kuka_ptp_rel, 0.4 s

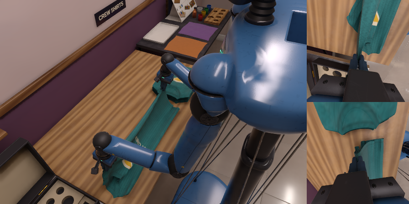R joints 12 6 107 1 -106 78, 478 -298 168, 12 0 -99, -99 0 -12, 5. L joints 16 6 106 2 -105 -105, 477 319 167, 13 0 -99, -99 0 -13, 7. Torso joints 796. Base. Camera -8 702 1144, 35 -62 -70, -89 -46 -3

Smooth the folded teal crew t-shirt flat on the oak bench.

R: PTP_REL {A1 -0.49, A2 2.50, A3 -5.93, A4 0.06, A5 2.35, A6 0.45}
R: GRIP(6.4)
L: PTP_REL {A1 -0.97, A2 2.98, A3 -6.42, A4 -0.76, A5 1.77, A6 0.62}
L: GRIP(6.2)
